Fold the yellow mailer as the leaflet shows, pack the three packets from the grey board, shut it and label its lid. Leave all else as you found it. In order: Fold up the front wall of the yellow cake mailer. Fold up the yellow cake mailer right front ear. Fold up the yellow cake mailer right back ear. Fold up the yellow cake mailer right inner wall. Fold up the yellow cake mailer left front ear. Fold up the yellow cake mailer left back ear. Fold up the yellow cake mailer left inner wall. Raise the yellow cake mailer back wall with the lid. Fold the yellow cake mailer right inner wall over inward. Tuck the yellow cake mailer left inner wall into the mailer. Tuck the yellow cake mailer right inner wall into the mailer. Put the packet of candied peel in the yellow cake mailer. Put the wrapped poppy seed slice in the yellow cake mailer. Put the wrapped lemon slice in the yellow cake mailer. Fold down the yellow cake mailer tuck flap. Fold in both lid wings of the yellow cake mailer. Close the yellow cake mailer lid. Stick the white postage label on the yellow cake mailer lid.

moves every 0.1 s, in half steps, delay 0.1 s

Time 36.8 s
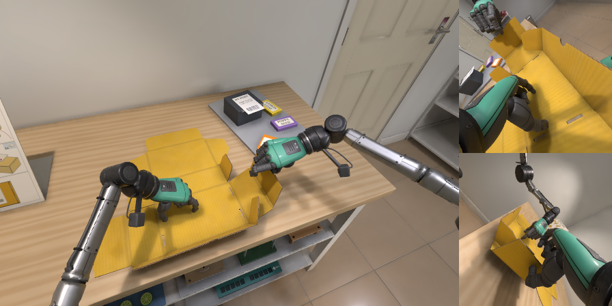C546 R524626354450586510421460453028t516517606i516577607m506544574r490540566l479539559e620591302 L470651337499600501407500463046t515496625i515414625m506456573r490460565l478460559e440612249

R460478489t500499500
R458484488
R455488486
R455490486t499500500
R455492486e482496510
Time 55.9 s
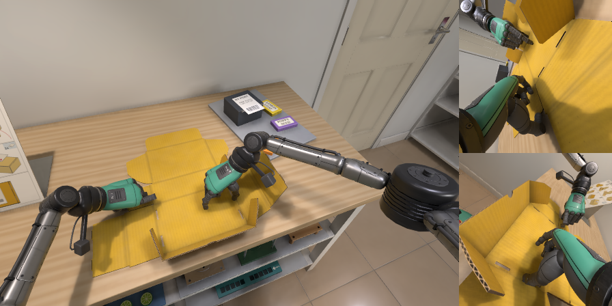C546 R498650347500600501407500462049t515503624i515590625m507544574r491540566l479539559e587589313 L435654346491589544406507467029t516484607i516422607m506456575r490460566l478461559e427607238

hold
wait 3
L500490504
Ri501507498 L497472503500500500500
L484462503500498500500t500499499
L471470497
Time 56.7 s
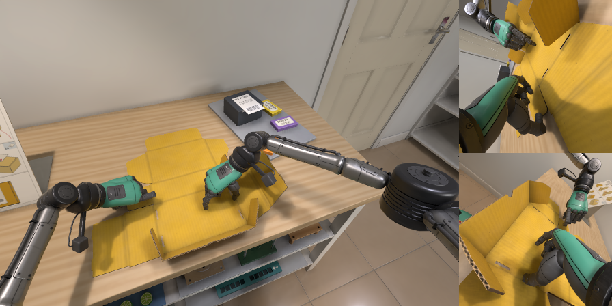C546 R498650347499600500407500462050t515503624i515591625m507544574r491540566l479539559e587589313 L435650346491589544406507467029t516483607i516422607m506456575r490460566l478461559e427607238

L476500499499498498500
Ri500505500 L487528501
L500536504t500501500
L504528505
L505522507
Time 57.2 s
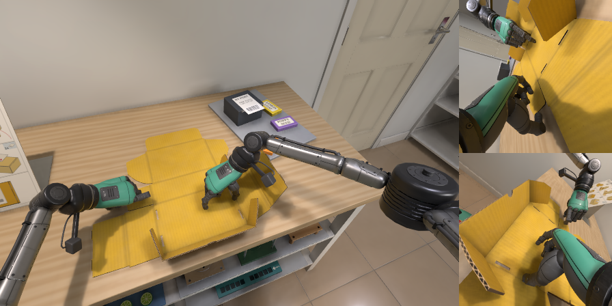C546 R498650347500600500407500463050t515503624i515591625m507544574r491540566l479539559e587589313 L432653346491589544406508466029t516483607i516422607m506456575r490460566l478461559e426606238

Ri500505501 L505518507
hold
L501510502
Ri500505499
L499508503
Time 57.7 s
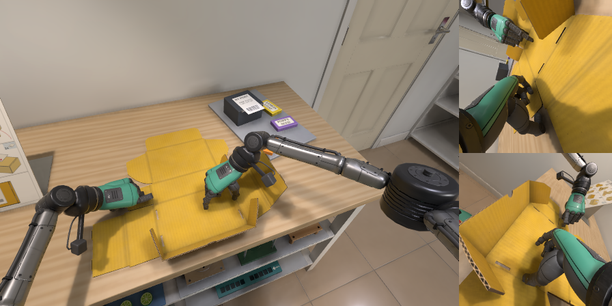C546 R498649347499600501407500463049t515503624i515591626m507544574r491540566l479539559e587589313 L433655346491589544406507465029t515483607i516422607m506456575r490460566l478461559e428607239

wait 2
Lt502500500
hold
Lt502501500
R500528500 L504508505
R500530500 L509506507
L512506508
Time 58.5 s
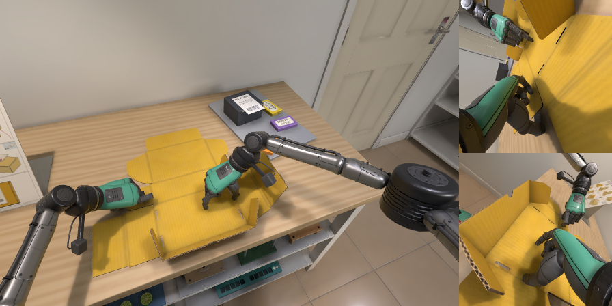C546 R498650347499600500407500462049t515503624i515591625m507544574r491540566l479539559e587589313 L433654346491589544406507465029t515483607i516422607m506456575r490460566l478461559e428607239

R499532498 L510506509t502501500
L510506509
L510504509
L509506507500502496500t501499500
Rt500501501 L507506506501504493500
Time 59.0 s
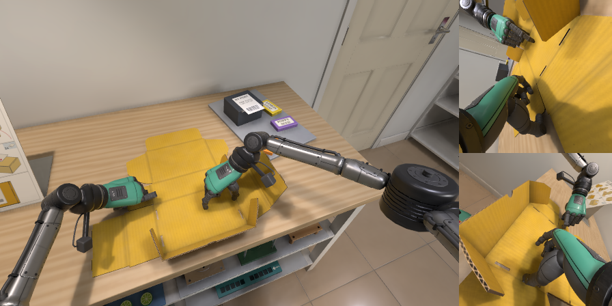C546 R497650347499600500407499462049t515502624i515590625m507544574r491540566l479539559e587589313 L435654347491589544406507465032t517486607i516422607m506456575r490460566l478461559e428607240

R502532499 L506506504501504493500t500497499
Ri500507499 L506506504501504493500
L507506506503504492500t500496499
L507504506503504492500
L509504505501504493500t500496499
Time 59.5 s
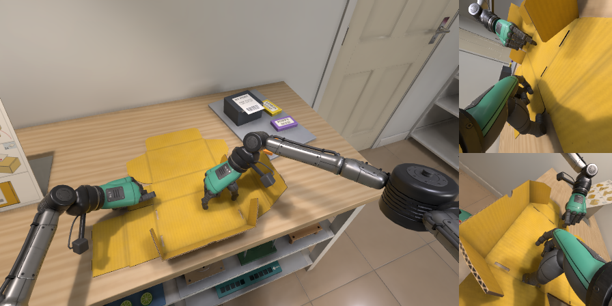C546 R497650347500600501407500462049t515503625i515590625m507544574r491540566l479539559e586589313 L435654347497589546406513468031t517485607i516422607m506456575r490460566l478461559e429608240

Ri500508500 L509504505501504491500
L509504505502504490500t499495498
Rt499501499i499508500 L509504507503504492500
L511504506503504492500t499495498
L511504506501506493500t499495498
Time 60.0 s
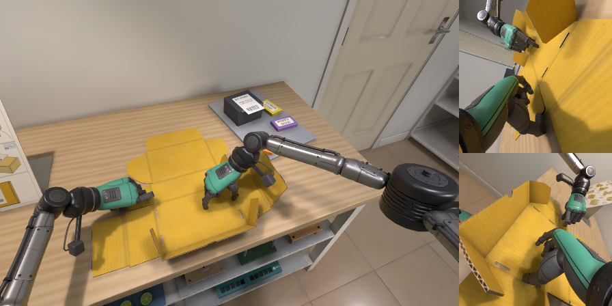C546 R498650347499600501407500462048t515504625i515590626m507544574r491540566l479539559e587589313 L435653347503587548406519471031t517485607i516422607m506456575r490460566l478461559e429608240

Rt501499500 L511504506501506491500
Rt501499500i500509499 L512504508502504490500t500494497
L512504508503504492500
L514504507503506492500
L514502507503506492500
